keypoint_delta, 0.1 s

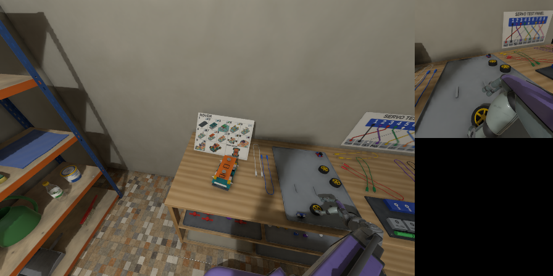R 613 818 392, -48 74 47, 69 0 72, 75, tips 15 2 122, 24 93 122, 6 93 123, -8 32 78, -18 32 70. Base. Camera 1680, 0 65 76, 100 0 0

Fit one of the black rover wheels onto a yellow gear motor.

R499516496496499497503499504t500500500i500500500m500500500r500500500l501500500 B500500500
